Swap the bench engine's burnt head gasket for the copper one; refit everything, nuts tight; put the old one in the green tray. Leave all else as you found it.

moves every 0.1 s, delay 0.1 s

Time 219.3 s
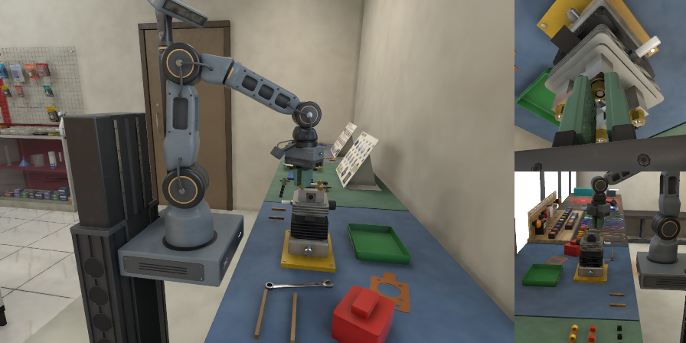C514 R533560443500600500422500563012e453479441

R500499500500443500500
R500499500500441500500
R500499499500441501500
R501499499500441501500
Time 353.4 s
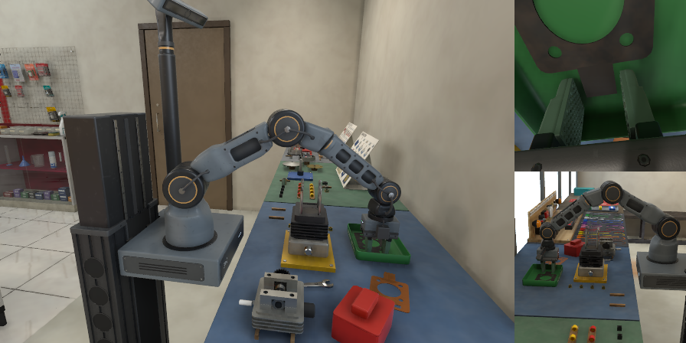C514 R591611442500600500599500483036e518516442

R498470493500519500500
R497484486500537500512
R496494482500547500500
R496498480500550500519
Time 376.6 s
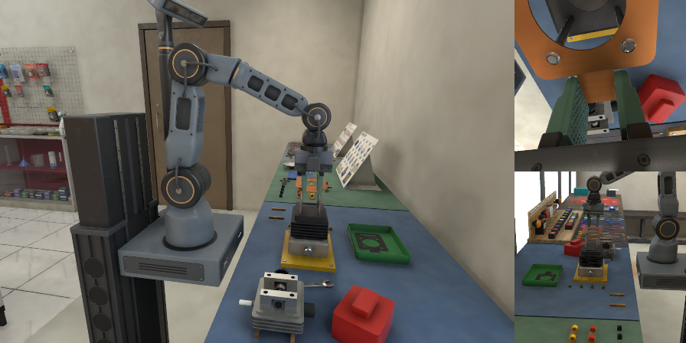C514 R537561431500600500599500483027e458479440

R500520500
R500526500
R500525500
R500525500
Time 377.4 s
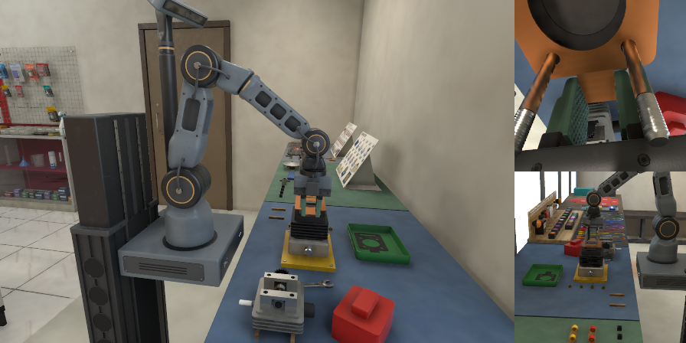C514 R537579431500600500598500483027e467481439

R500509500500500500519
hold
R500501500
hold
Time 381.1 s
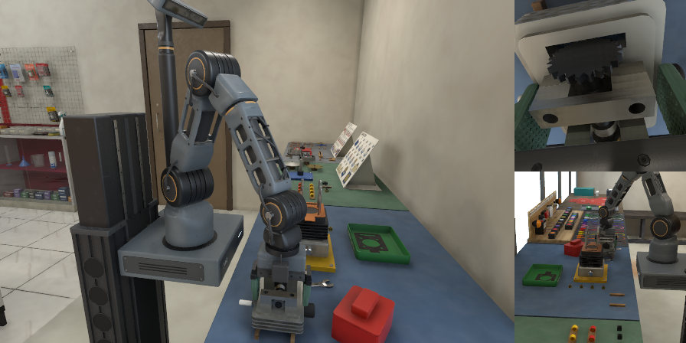C514 R513603380500600499599500484094e475486417

R500501500500500500460
R499500500500499501460
R500500500500500501490
R500500500500500500490
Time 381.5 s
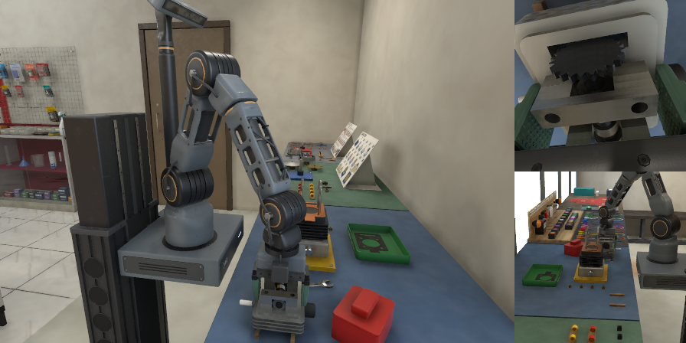C514 R513603380500600500599500484088e475487417

R500500500500500500490
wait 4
R500493500
R500484500
R501468500499500500500
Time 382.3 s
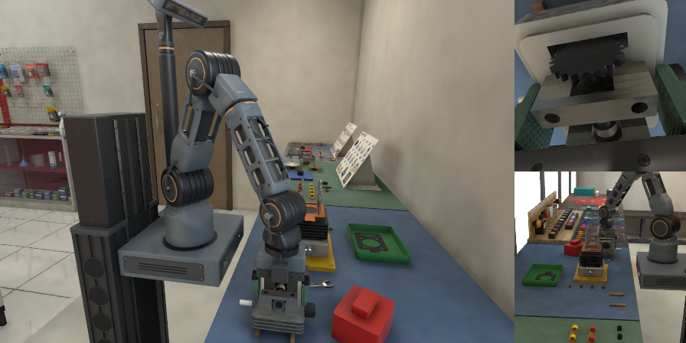C514 R513601380500600501599500484088e474486419

R500455501
R501447504
R502449506
R504453509
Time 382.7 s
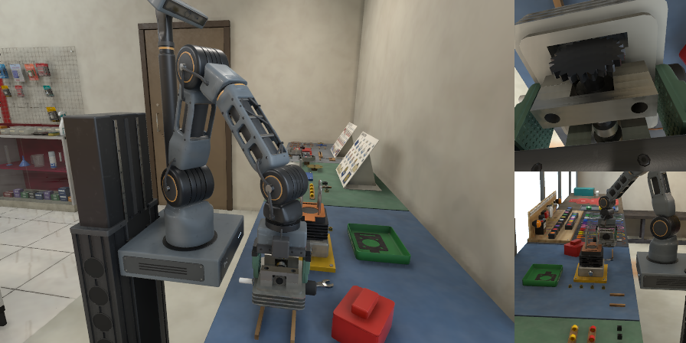C514 R513582382500600500599500484088e464481429

R505456513
R507458518
R509461524
R511465529500501500500
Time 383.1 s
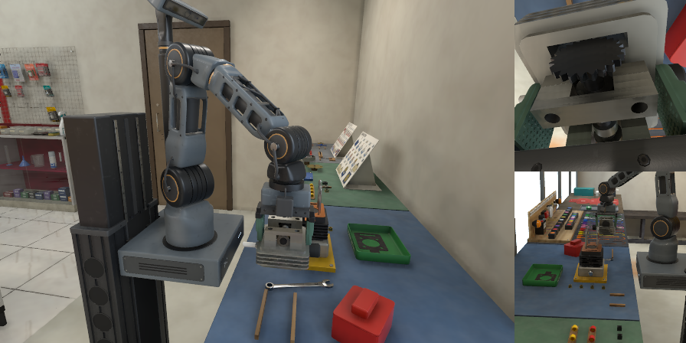C514 R516568388500600500599500484088e456479437

R513468533
R514472536
R515475537
R515478538
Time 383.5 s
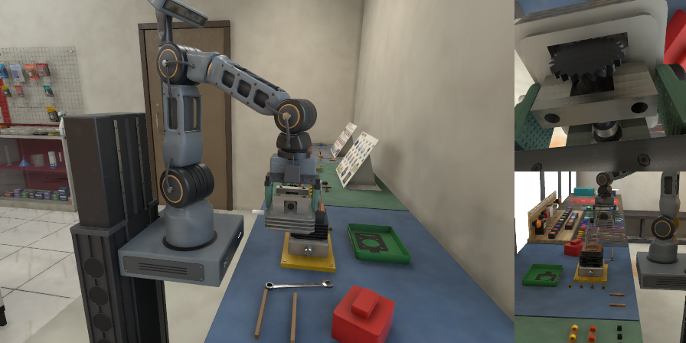C514 R522555404499600500599501484088e450479441

R516479539
R516480540
R517481541
R517482541500500499500
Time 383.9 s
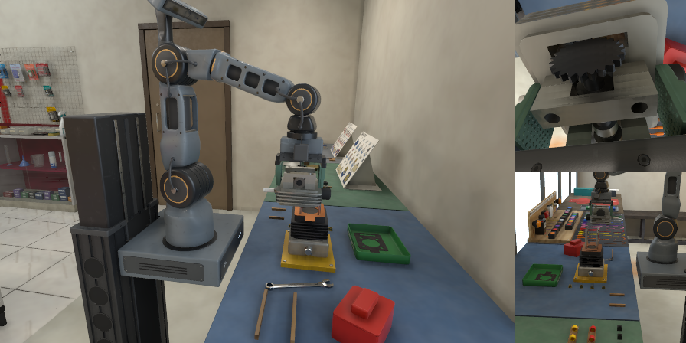C514 R528549419499600500599501484088e449479441

R517482541
R516483541500501499500
R516485540
R515489537
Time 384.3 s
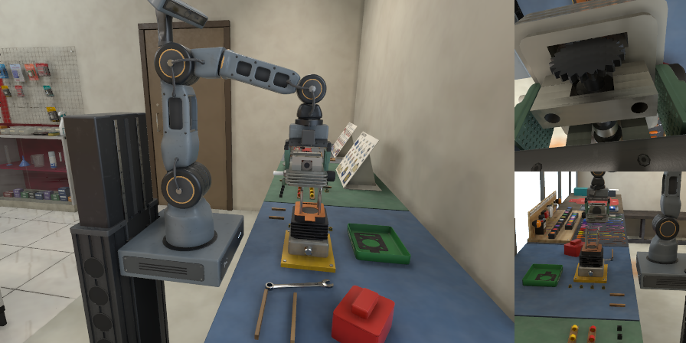C514 R535543438500600500599500483088e452479441

R514493534
R511502528
R509510521
R505513511
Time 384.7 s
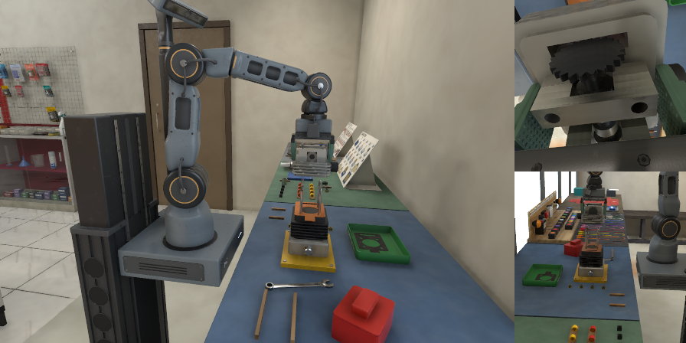C514 R540545450500600500599500483088e457479441

R502511503
R499504500
hold
hold
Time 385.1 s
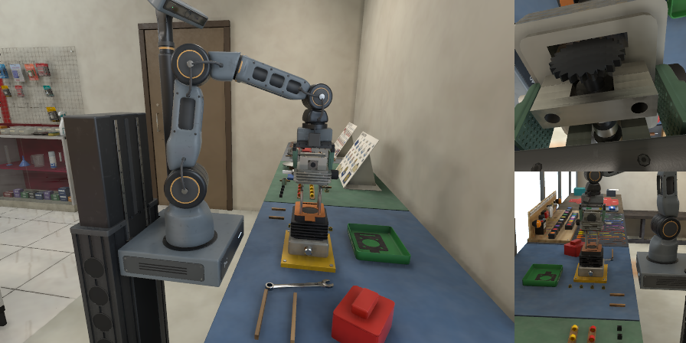C514 R541549451500600500599500483088e458479442

hold
R500500500
R500502499
R500503499
R500502500
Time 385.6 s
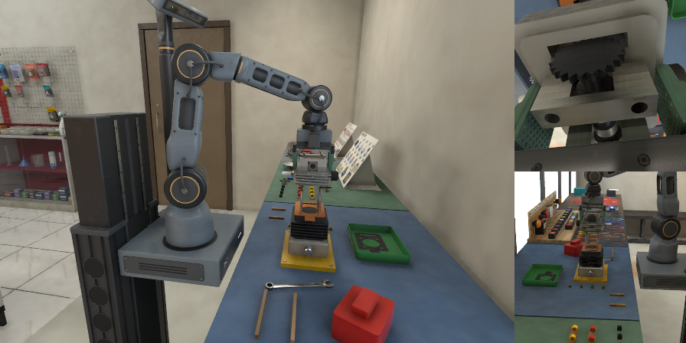C514 R541550451500600500599500483088e459479442

R499501500
hold
hold
R499496500
R499492500
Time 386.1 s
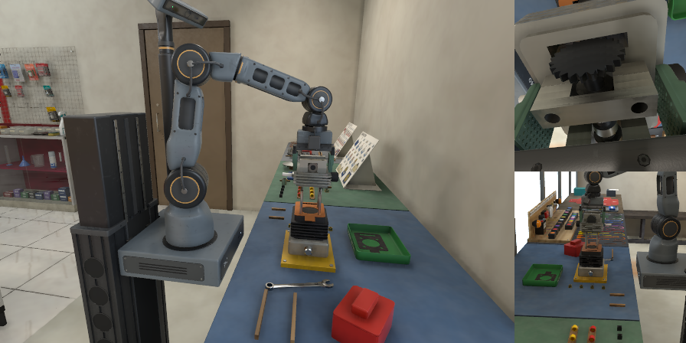C514 R541550451500600501599500483088e459479442

R501492500
hold
R501498500
R500500500
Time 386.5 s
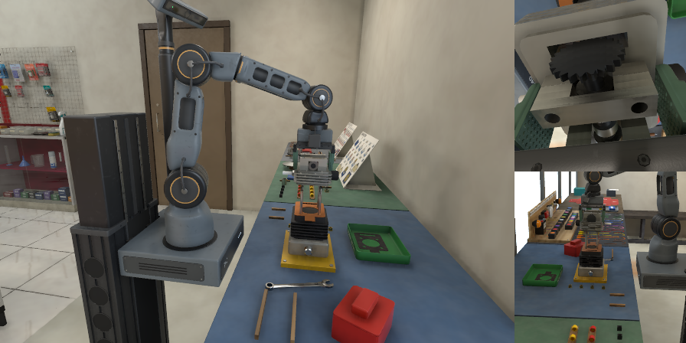C514 R541550451500600500599500483088e459479442

R500502500
R500502500
hold
R500499500499500500500
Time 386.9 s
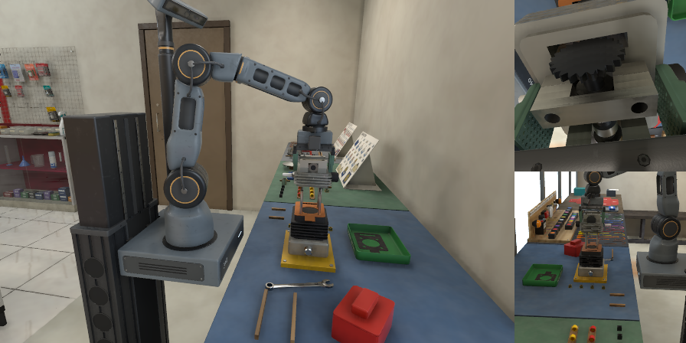C514 R541551451500600500599500483088e460480442

hold
hold
R500507499
R500519499
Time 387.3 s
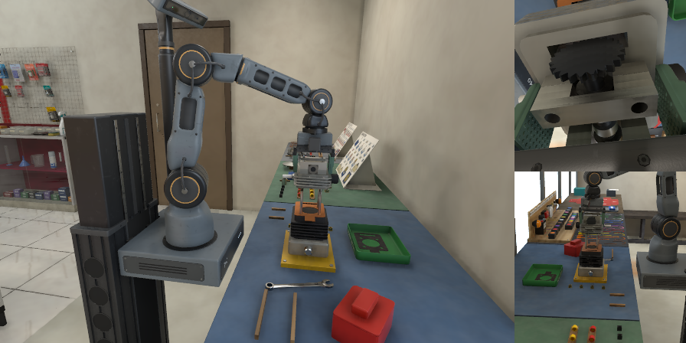C514 R541552451500600500599500483088e460480442

R500525499
R500497500
hold
hold
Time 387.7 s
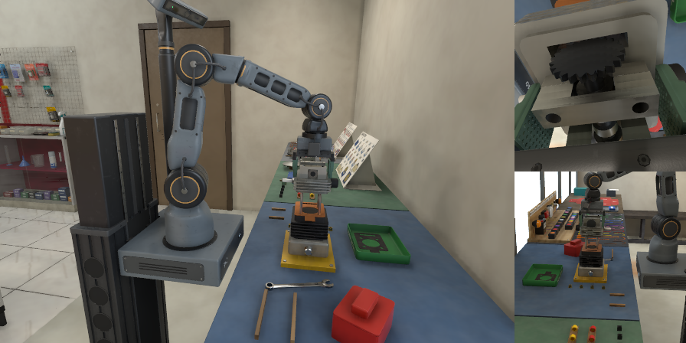C514 R541555451500600500599500483088e460480442

hold
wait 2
R499496500500500499500
R499498500
R499500500
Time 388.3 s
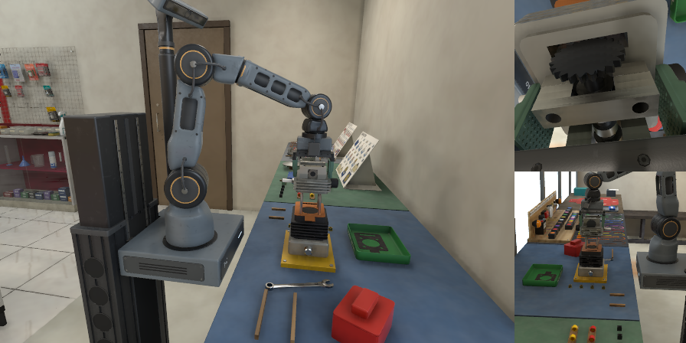C514 R541555451500600500599500483088e460480442

R500502500
R500503500
R500503500
R500502500
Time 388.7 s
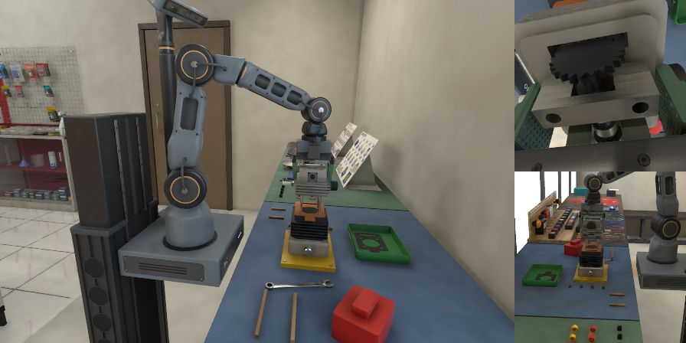C514 R541558451500600500599500483088e461480442

R500500500
hold
hold
hold
R499500500
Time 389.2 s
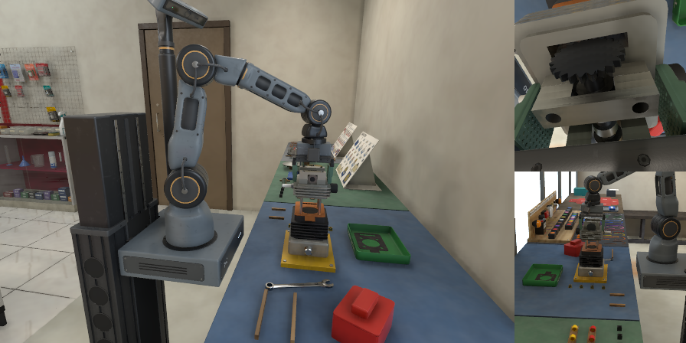C514 R541559451500600500599500483088e461480442

R499505500
R500508500
R500507500
R500506500
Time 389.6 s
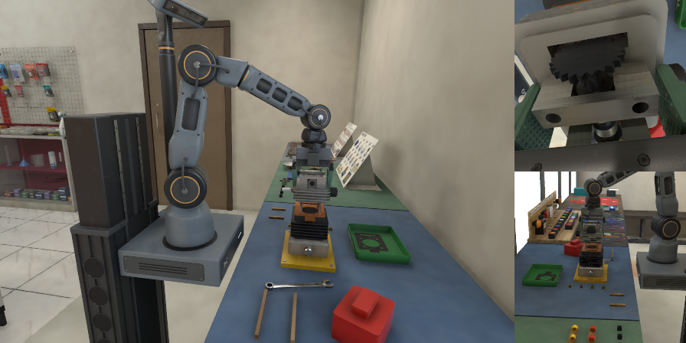C514 R541563451500600500599500483088e463480442

R500506500
hold
hold
hold
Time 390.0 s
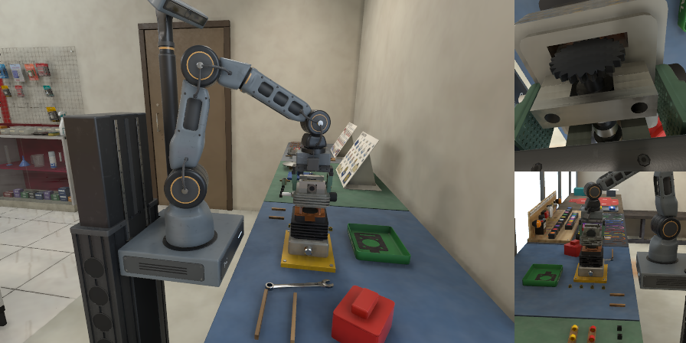C514 R541566451500600500599500483088e464480442

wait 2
R499501499
R499505499
R499507500
R500506500
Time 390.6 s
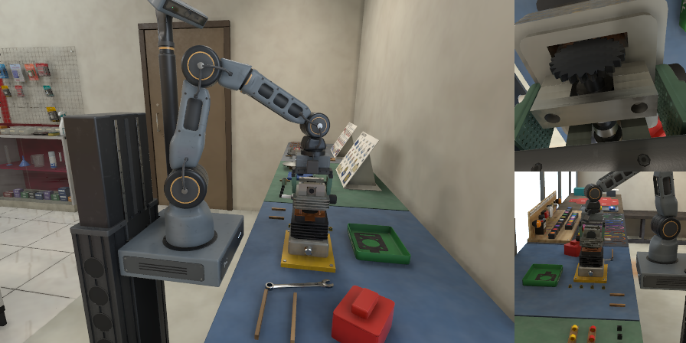C514 R541569451500600500599500483088e465480442

R499506500
R499506500
R500502500
R500498500
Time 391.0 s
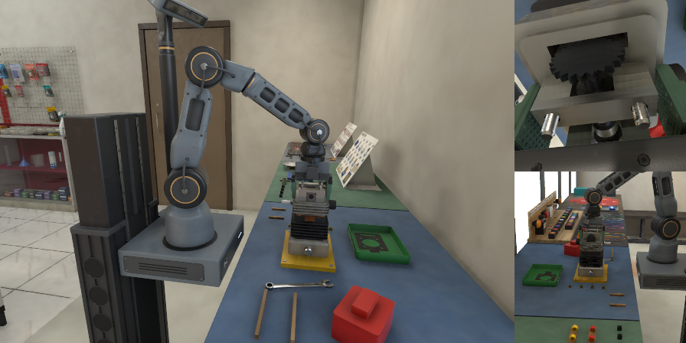C514 R541572451500600500599500483088e467481443

hold
hold
R499500500500500500510
hold
hold
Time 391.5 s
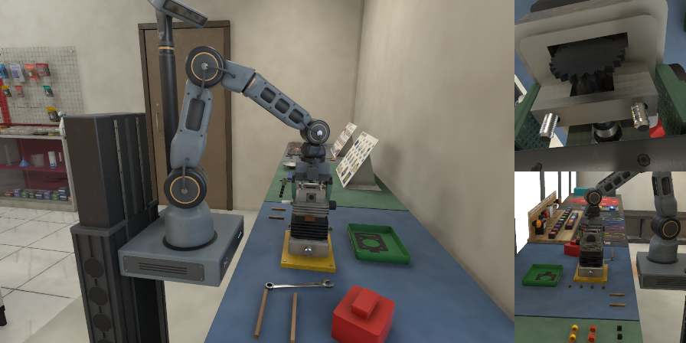C514 R541572451500600501599500483091e467481443

hold
R500501500
hold
hold
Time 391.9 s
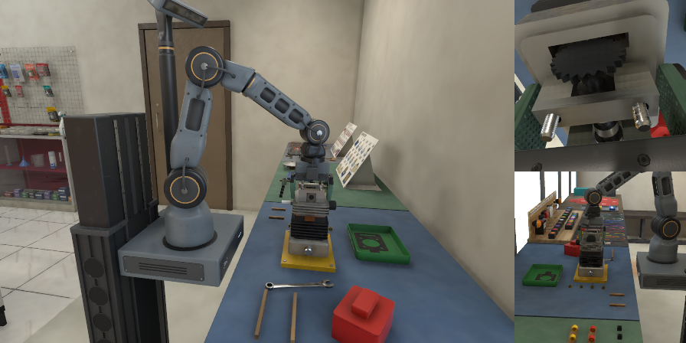C514 R541572451500600500599500483094e467481443

R500487500
R500473500
R499467499
R499468501500500500495
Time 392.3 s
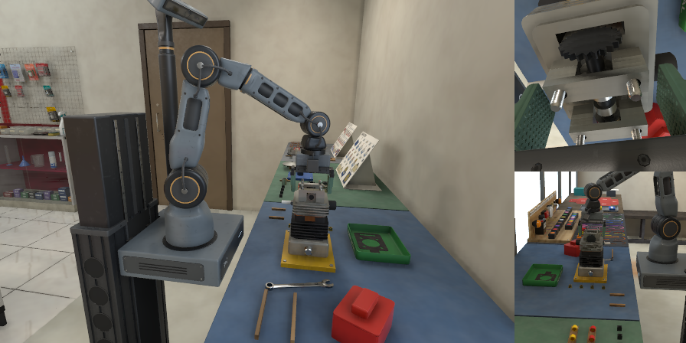C514 R541563451500600500599500483094e463480442

R500470512500503500500
R500474525500506500486
R498485532500510500500
R496497533500513500487
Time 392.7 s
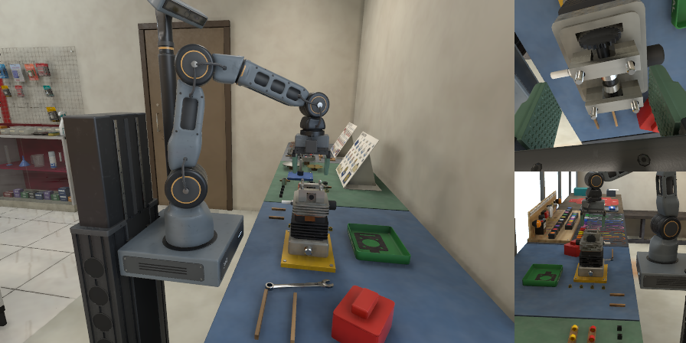C514 R540553460500600500597500475080e460480443

R493510534500515500500
R491520535501516500483
R489528535501518500500
R489534534501520500485
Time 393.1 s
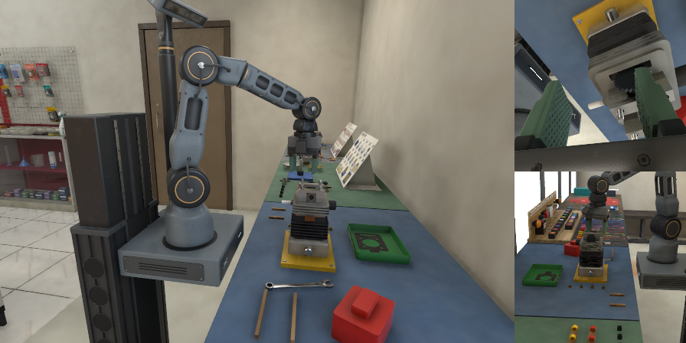C514 R537560475500600500588500452054e463480445

R490538531500520500500
R491540527500520500491
R493543522501520499500
R494545518501520499496
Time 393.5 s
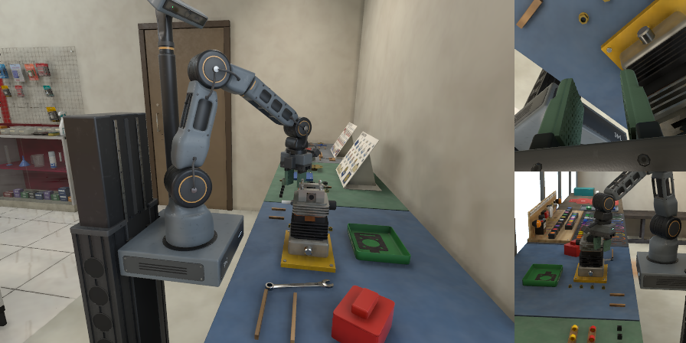C514 R532580487501600500567499426033e470482451

R496547513501521500500
R498549508501521500500
R499551504501520500500
R499548502500518500500
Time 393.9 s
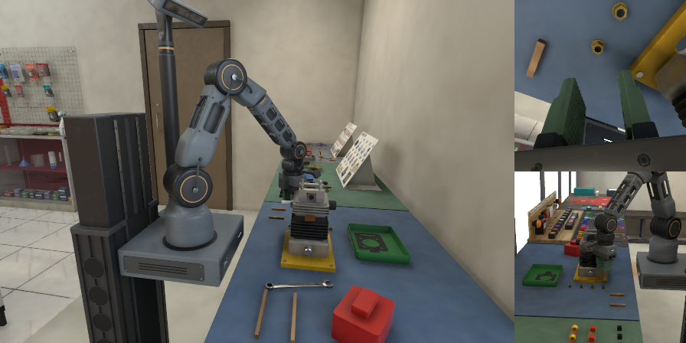C514 R531598490500600500545500411033e481487459

R500530501500512500500
R500510500501504500497
R500500499
R500499499500500500500
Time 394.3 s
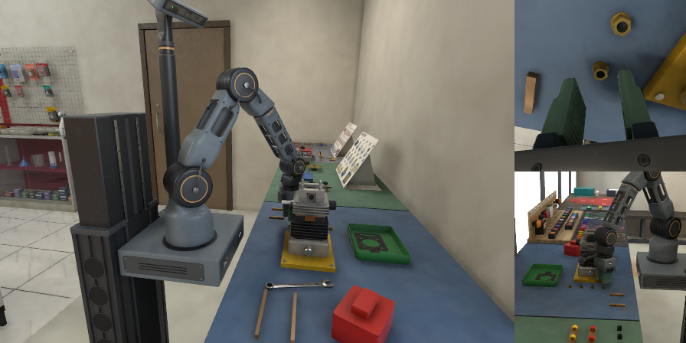C514 R531606490500600501535501407033e485490462

hold
hold
hold
hold
R500510500500500500496
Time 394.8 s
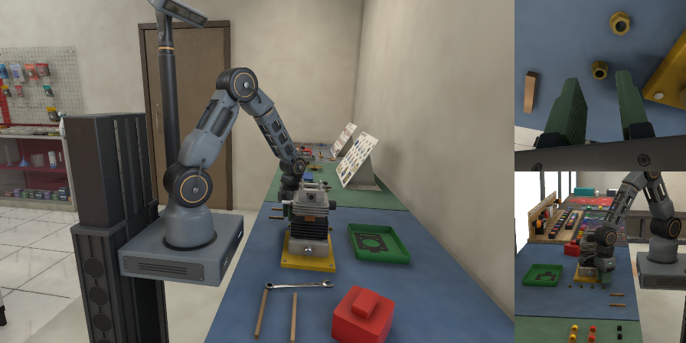C514 R531606490500600500535500406030e485490462

R500519501
R500519501
R500512500
R500506500
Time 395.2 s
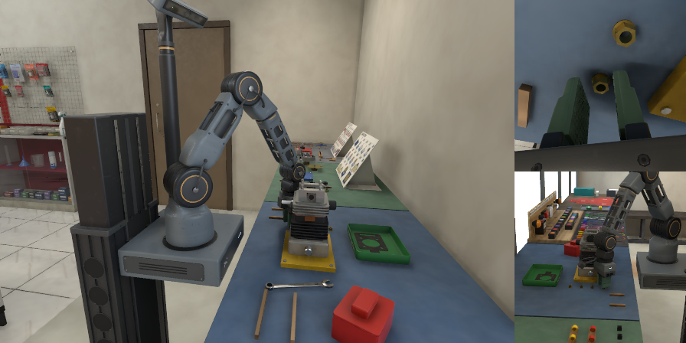C514 R531612491500600500535500406026e489493465

hold
hold
R500499499500500499474
hold
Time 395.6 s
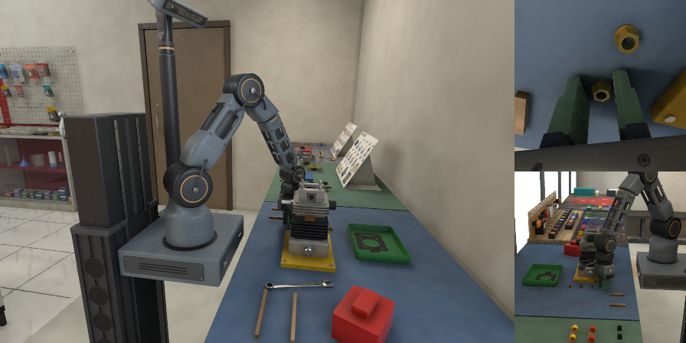C514 R531613490500600500535500406026e490493465

hold
R500500500
hold
hold
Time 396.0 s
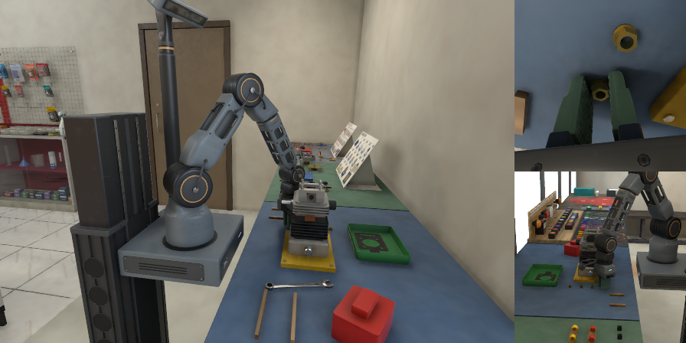C514 R531613490501600500535500406013e490493465

hold
hold
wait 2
R500494500
R500485500500498500500
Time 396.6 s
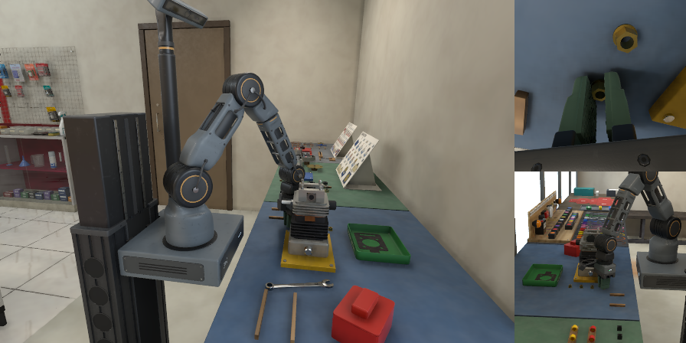C514 R531612490501600500535500406012e489493464

R499468500500491500500
R498452501500483501500
R496443502500472501500
R495443502499462500500
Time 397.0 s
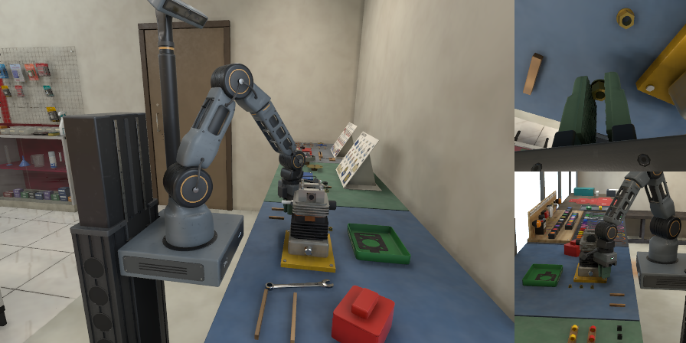C514 R530594491500600501557500418012e478486458

R495446498499454500500
R497450491499450501500
R500455481499448501500
R504459472500448500500
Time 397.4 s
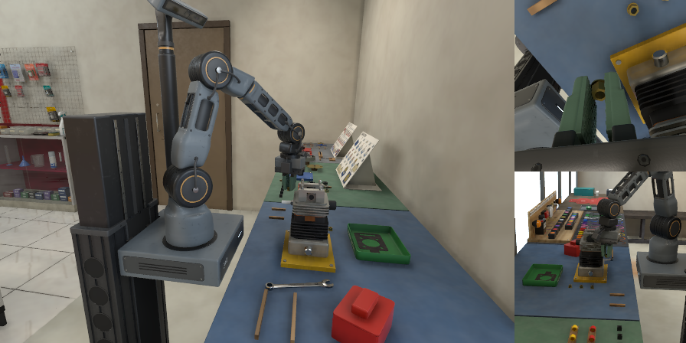C514 R529573487500600500597500475012e466481449

R506463464500448500500
R507466459499447501500
R508469456498447501500
R509472456499448500500
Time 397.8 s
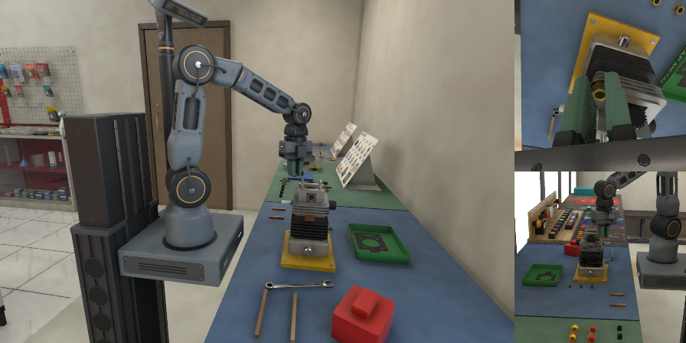C514 R532558471500600500587500550012e457479443

R508480459499448500500
R507489465499451500500
R505498480499468500500
R502503493
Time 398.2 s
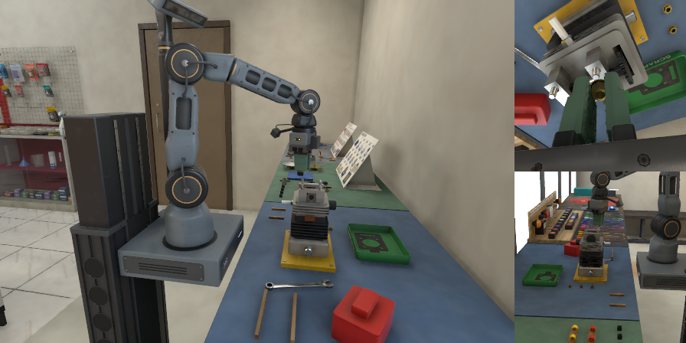C514 R535552457501600500538499593012e454479441

hold
hold
hold
R500505500500500501500
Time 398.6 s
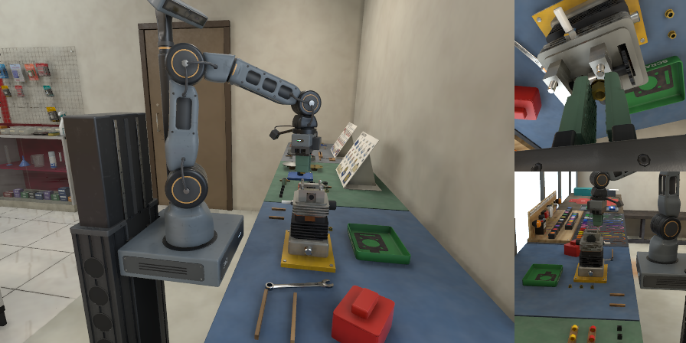C514 R535553457501600500538500593012e454479441

R501509500
R501511500
R500511500
R500511500
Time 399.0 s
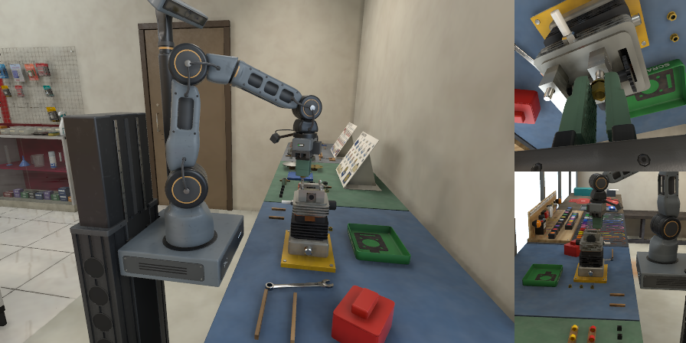C514 R535557457500600500537500593012e456479442

R500510500
R500506500
hold
hold
